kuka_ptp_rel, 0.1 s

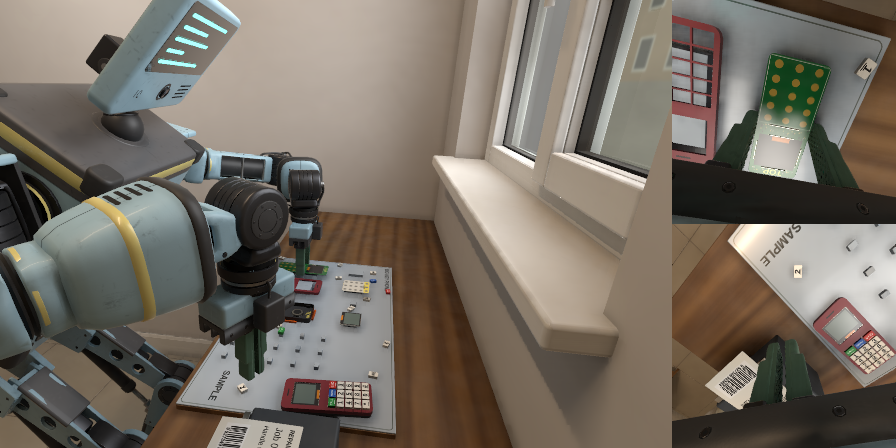R joints 134 59 -90 114 -82 96 -94, 478 -289 114, 0 0 -100, 52 86 0, 6. L joints 112 44 -78 118 83 -97 71, 458 183 29, 0 1 -100, 2 100 1, 52. Torso joints 281. Base. Camera 613 -682 460, -8 94 -34, 99 10 4

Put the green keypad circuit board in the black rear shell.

R: GRIP(7.8)
L: PTP_REL {A1 0.77, A2 -0.41, A3 0.69, A4 0.05, A5 1.07, A6 -0.92, A7 0.51}
L: GRIP(41.7)
